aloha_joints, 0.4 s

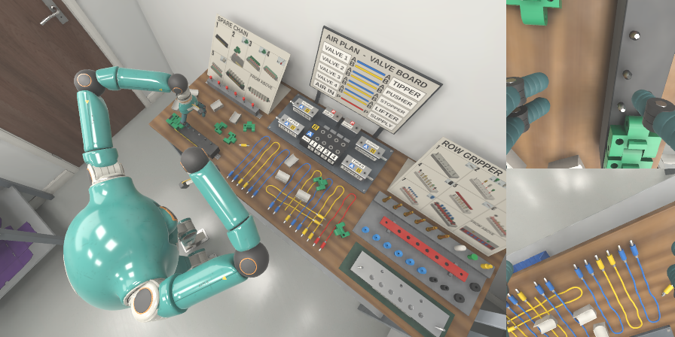R joints 126 39 -56 103 112 -108 8, 372 10 1088, 0 0 -100, 0 100 0, 126, tips 0 -75 146, 12 74 147, -12 74 147. L joints -11 122 31 105 -63 76 -130, 427 398 948, -2 -2 -100, -92 -40 2, 69, tips 0 43 145, 12 -42 147, -12 -42 146. Torso joints 407. Base. Camera 417 -300 1905, 12 34 -93, 88 -47 -6
[-0.193, 2.124, 0.542, 1.836, -1.105, 1.332, -2.274, 0.54, 0.000, 0.043, 0.145, 0.012, -0.042, 0.147, -0.012, -0.042, 0.146, 2.200, 0.683, -0.970, 1.795, 1.957, -1.890, 0.143, 1.00, 0.000, -0.075, 0.146, 0.012, 0.074, 0.147, -0.012, 0.074, 0.147, 0.407, 0.000, 0.000, 0.000]

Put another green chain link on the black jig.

[-0.520, 2.451, 0.696, 1.560, -0.931, 1.175, -2.344, 0.55, 0.000, 0.044, 0.145, 0.012, -0.043, 0.147, -0.012, -0.043, 0.146, 2.200, 0.682, -0.970, 1.795, 1.957, -1.889, 0.144, 1.00, 0.000, -0.075, 0.146, 0.012, 0.074, 0.147, -0.012, 0.074, 0.147, 0.407, 0.000, 0.000, 0.000]
